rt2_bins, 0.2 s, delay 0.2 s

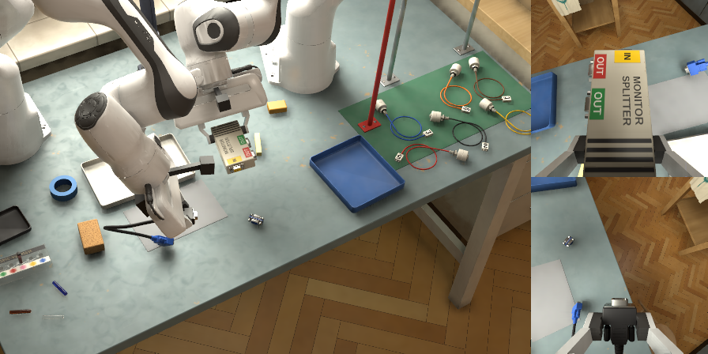R 539 -91 208, 27 46 -84, 96 -18 21, 33. L 306 74 132, 71 5 -70, -5 -99 -13, 60. Camera 1518 -353 1492, -60 26 -76, 35 94 4

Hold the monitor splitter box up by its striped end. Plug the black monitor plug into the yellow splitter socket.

0 127 138 136 121 123 170 182 139 125 140 134 125 116 96
